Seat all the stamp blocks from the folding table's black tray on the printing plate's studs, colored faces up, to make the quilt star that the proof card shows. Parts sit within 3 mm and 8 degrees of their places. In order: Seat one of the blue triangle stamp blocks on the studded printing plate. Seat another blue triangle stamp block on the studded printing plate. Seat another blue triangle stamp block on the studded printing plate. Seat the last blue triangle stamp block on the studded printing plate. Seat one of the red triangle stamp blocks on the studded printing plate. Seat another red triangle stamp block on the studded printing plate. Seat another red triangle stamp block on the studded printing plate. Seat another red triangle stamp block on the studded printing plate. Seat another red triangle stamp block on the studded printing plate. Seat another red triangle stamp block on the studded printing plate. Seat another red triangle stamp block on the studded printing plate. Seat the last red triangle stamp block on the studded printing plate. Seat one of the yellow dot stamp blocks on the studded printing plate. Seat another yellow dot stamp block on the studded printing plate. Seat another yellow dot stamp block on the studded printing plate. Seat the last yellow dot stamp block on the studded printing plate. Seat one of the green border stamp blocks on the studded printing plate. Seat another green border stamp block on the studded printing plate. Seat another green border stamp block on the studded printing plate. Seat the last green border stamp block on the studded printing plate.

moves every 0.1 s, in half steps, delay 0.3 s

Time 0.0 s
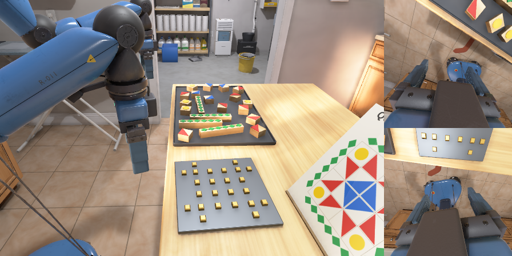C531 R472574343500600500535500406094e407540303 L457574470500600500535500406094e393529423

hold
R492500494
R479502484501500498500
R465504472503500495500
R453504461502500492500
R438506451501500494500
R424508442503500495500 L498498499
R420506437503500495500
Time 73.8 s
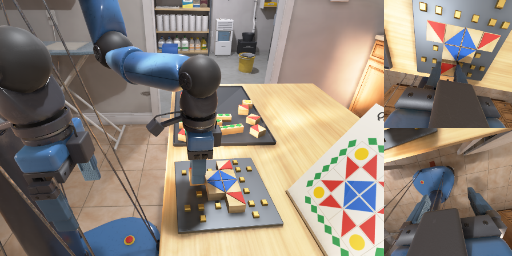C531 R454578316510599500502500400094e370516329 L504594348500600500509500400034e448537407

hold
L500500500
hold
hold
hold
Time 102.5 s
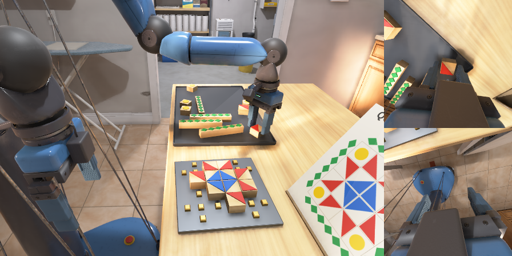C531 R454578316510599500502500400094e370516329 L553596405500600500555500417045e474529419

hold
hold
hold
hold
hold
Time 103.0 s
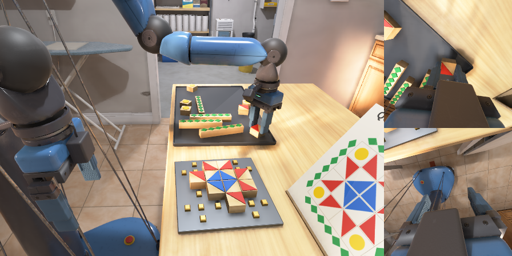C531 R454578316510599500502500400094e370516329 L553596405500600500555500417034e474529419

L500486500
L498472498
L497458495
L494450489
L481454467500504502500
L466464440500508502500
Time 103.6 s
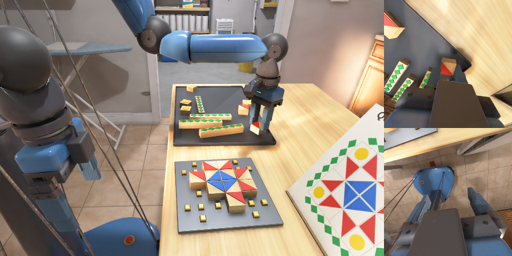C531 R454578316510599500502500400094e370516329 L553590404501600500555499417034e474529418

L457480421502512500500
L453492410500516500500
L449498408500516500500
L451498408500516500500
L451500410500516502500
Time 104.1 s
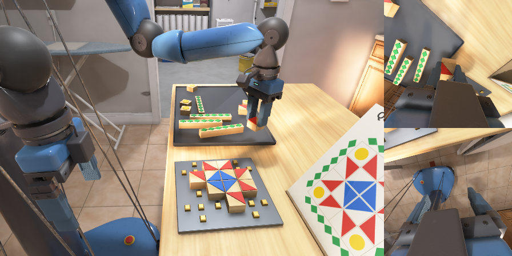C531 R454578316510599500502500400094e370516329 L544582387500600500548500412034e468532413

L451500410498516502500
L451500408498514500500
L451500408498514500500
L451500408500516500500
L451502410500516500500
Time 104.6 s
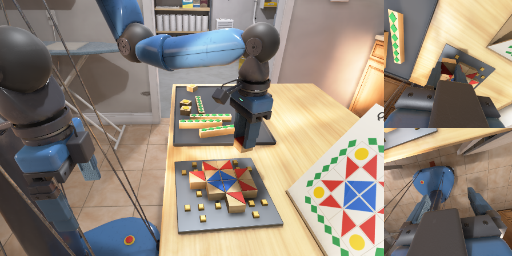C531 R454578316510599500502500400094e370516329 L531582364500600500535500406034e464532406

L456506417498516500500
L460510427498516502500
L468512441500516502500
L476516456500514500500
L486514472498512500500
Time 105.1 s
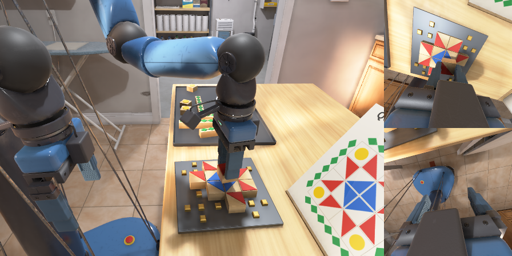C531 R454578316510599500502500400094e370516329 L517584338500600500519500402034e461529395

L492510485498510500500
L497506495
L498502500
hold
hold
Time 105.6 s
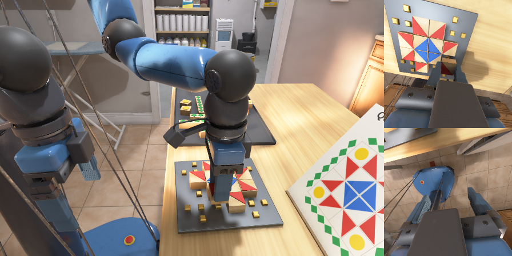C531 R454578316510599500502500400094e370516329 L514587331500600500509500400034e461528391

L500508500
L500518502
L503522505
L505522505
L504516503
L502510502
